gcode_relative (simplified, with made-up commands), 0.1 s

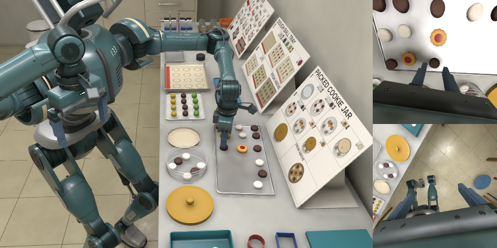R 324 -231 330, 0 0 -100, 0 -100 0, 110. L 443 243 47, 0 1 -100, 42 -91 -1, 38. Base. Camera 886 -596 821, -47 65 -60, 80 60 1

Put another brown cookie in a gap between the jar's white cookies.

T2 G91 G1 X-0.5 Y0.1 Z-8.0
